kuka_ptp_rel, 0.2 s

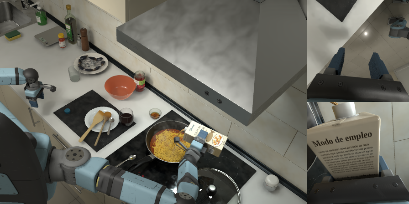R joints 81 117 -114 107 -63 -37 -113, 360 -823 1076, 88 -47 0, -4 -6 100, 61. L joints 95 18 -102 90 -85 79 148, 599 29 1055, 0 0 -100, -97 22 0, 58. Torso joints 356. Camera -665 -517 2329, 71 -4 -70, -1 -100 5

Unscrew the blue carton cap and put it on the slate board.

R: GRIP(50.8)
